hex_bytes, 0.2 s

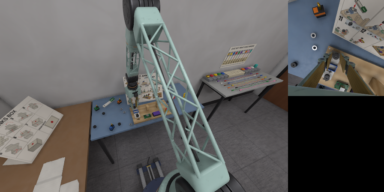R -97 773 720, 0 100 0, 84 0 55, 36. Base. Camera 826, 0 66 75, 100 0 0

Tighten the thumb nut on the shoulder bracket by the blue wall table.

800800800800800800CAE800800800
